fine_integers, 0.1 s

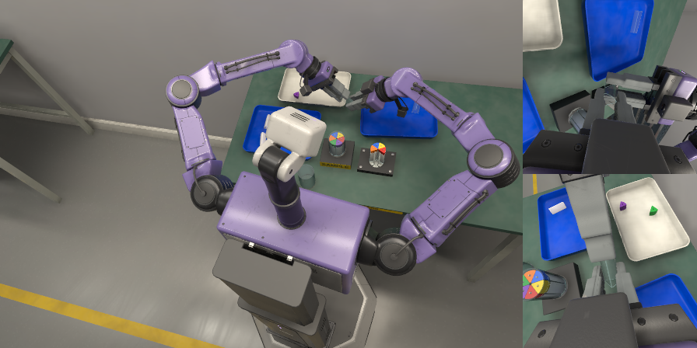R 523 -8 123, 0 71 -70, 100 0 0, 21. L 521 26 153, 0 -70 -71, 0 -71 70, 19. Base. Camera -252 -227 1257, 35 31 -88, 37 -91 -17
52308,-796,12281,-17590,-17577,-7327,2095,52127,2579,15300,23640,21,-16,1855,0,0,0

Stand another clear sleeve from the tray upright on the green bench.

52227,-768,12266,-17585,-17584,-7332,3395,52122,2587,15310,23642,26,-14,1473,0,0,-4
